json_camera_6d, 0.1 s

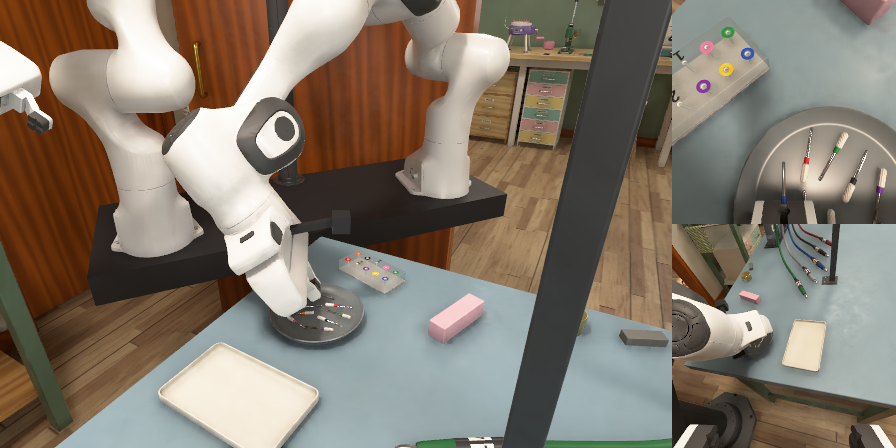R -335 -83 446, 81 56 16, -28 60 -75, 80. L -35 92 650, 55 74 40, 4 45 -89, 4. Camera 404, -1 -89 -45
{"right": {"position": [-0.335, -0.083, 0.446], "rotation": [0.517, -0.564, -0.644, -0.275, 0.603, -0.749], "gripper": 0.080}, "left": {"position": [-0.035, 0.092, 0.650], "rotation": [0.837, -0.502, -0.216, 0.043, 0.455, -0.890], "gripper": 0.004}}

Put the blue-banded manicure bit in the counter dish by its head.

{"right": {"position": [-0.335, -0.083, 0.446], "rotation": [0.517, -0.564, -0.644, -0.275, 0.603, -0.749], "gripper": 0.080}, "left": {"position": [-0.035, 0.095, 0.651], "rotation": [0.838, -0.499, -0.222, 0.036, 0.455, -0.890], "gripper": 0.019}}
